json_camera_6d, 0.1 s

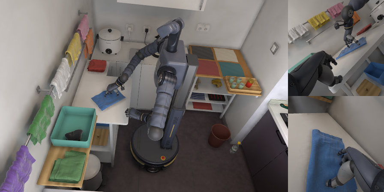R -286 -2 1830, -10 68 72, -98 4 -18, 65, tips 16 -6 123, 15 104 124, 6 44 74, -10 41 66, -21 39 60. L -126 150 1679, -62 30 72, 64 72 26, 24, tips 15 -20 125, 15 -74 125, 6 -43 74, -10 -40 66, -21 -39 59. Base. Camera 1370, 9 -68 -73
{"right": {"position": [-0.286, -0.002, 1.830], "rotation": [0.154, 0.728, -0.668, -0.983, 0.043, -0.180], "gripper": 0.065, "thumb": [0.016, -0.006, 0.123], "index": [0.015, 0.104, 0.124], "middle": [0.006, 0.044, 0.074], "ring": [-0.010, 0.041, 0.066], "little": [-0.021, 0.039, 0.060]}, "left": {"position": [-0.126, 0.150, 1.679], "rotation": [0.443, -0.624, 0.644, 0.644, 0.721, 0.257], "gripper": 0.024, "thumb": [0.015, -0.020, 0.125], "index": [0.015, -0.074, 0.125], "middle": [0.006, -0.043, 0.074], "ring": [-0.010, -0.040, 0.066], "little": [-0.021, -0.039, 0.059]}, "base": [0.000, 0.000, 0.000]}

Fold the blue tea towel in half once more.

{"right": {"position": [-0.273, 0.007, 1.829], "rotation": [0.033, 0.732, -0.681, -0.994, -0.050, -0.102], "gripper": 0.065, "thumb": [0.018, -0.006, 0.124], "index": [0.015, 0.104, 0.125], "middle": [0.006, 0.043, 0.074], "ring": [-0.010, 0.041, 0.065], "little": [-0.021, 0.039, 0.060]}, "left": {"position": [-0.127, 0.150, 1.679], "rotation": [0.443, -0.625, 0.643, 0.644, 0.721, 0.257], "gripper": 0.024, "thumb": [0.015, -0.020, 0.125], "index": [0.015, -0.075, 0.125], "middle": [0.006, -0.043, 0.074], "ring": [-0.010, -0.040, 0.066], "little": [-0.021, -0.040, 0.059]}, "base": [0.000, 0.000, 0.000]}
